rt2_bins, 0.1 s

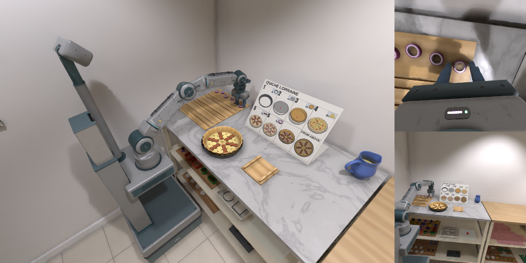R 769 -83 25, 15 3 -99, 19 -98 0, 44. Base. Camera -109 -882 820, 40 64 -65, 80 -60 -10

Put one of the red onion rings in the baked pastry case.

0 128 128 128 128 128 128 187 128 128 128
